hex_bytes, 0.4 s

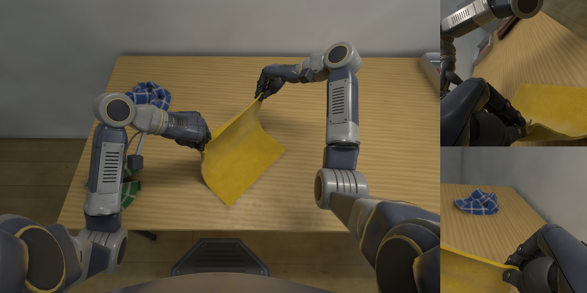R 127 510 471, -36 92 -13, -68 -16 72, 0, tips 16 43 125, 21 54 127, 3 47 126, -12 47 122, -27 49 110. L -55 509 293, 19 97 15, -98 20 -6, 0, tips 15 -40 125, 22 -50 126, 5 -49 126, -13 -47 122, -28 -49 109. Base. Head 0 60. Camera 1479, 0 87 50, 100 0 0

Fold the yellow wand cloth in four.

75B98D9D38AE803834FEA8008008008008008008008008008008008008008008006CC97499178B7FD816FFF800800800800800800800800800800800800800800800800800800800800
